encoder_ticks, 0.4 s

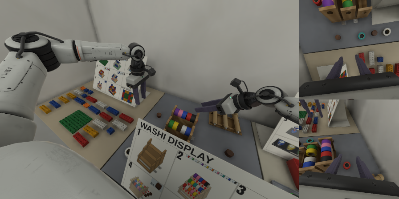R joints 86 25 -93 68 -65 46 -39, 636 2 129, 25 66 -71, 94 -35 0, 58. L joints 114 52 -116 92 -77 82 -55, 503 317 148, 4 0 -100, -100 1 -4, 50. Torso joints 384. Base. Camera 143 43 514, 67 39 -63, 51 -86 0
3032,2337,992,2821,1306,2572,1609,58,3348,2641,733,3094,1173,2982,1426,50,384,0,0,2048

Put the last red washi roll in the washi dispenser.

2956,2321,991,2786,1294,2526,1558,58,3348,2640,733,3094,1173,2982,1426,50,384,0,0,2048
